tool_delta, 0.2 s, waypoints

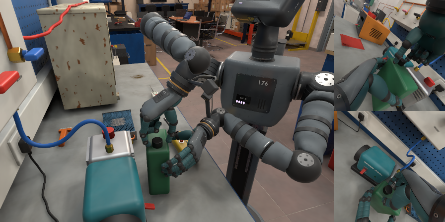R -25 330 439, 0 100 0, -95 0 -32, 24, tips 15 20 124, 15 74 125, 7 43 74, -10 41 65, -21 39 59. L -13 393 470, -95 30 -7, -7 1 100, 96, tips 17 13 122, 23 -112 120, 6 -109 125, -11 -109 121, -28 -103 103. Camera 506, 0 48 87, 100 1 0

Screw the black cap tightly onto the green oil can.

R500501501500500480501t500499500i500500500m500500500r500499501l500500501 L495500502500499499497t494484502i499512504m500515502r500512503l500500500
